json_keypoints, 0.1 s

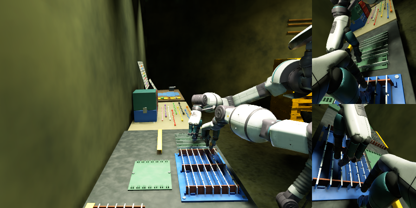R 679 -106 90, 6 7 -100, 49 87 9, 1, tips 21 43 153, 24 73 155, 9 54 93. L 615 0 89, 6 -7 -100, -48 87 -9, 1, tips 21 -42 153, 24 -73 155, 8 -54 93. Base. Camera 869 1078 558, 3 -98 -20, -100 -3 -4
{"right": {"points": [671.7, -114.1, 209.5, 674.1, -115.1, 89.1, 684.3, -97.0, 91.0], "thumb": [21.0, 42.6, 152.9], "index": [23.9, 73.4, 154.9], "middle": [8.8, 54.3, 92.7]}, "left": {"points": [607.9, 8.4, 208.9, 610.0, 9.5, 88.5, 620.1, -8.8, 90.3], "thumb": [21.1, -42.5, 153.3], "index": [24.3, -73.3, 155.1], "middle": [8.5, -54.4, 92.8]}, "base": [0.0, 0.0, 0.000]}

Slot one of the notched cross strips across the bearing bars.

{"right": {"points": [691.1, -127.1, 208.6, 692.6, -128.0, 88.1, 699.8, -108.3, 89.9], "thumb": [21.0, 42.1, 152.9], "index": [23.8, 73.4, 154.9], "middle": [8.8, 53.8, 92.9]}, "left": {"points": [615.9, -36.3, 208.9, 617.2, -35.8, 88.5, 624.1, -55.2, 90.3], "thumb": [21.5, -42.8, 152.7], "middle": [8.5, -54.4, 93.0]}, "base": [-0.1, 0.1, 0.000]}
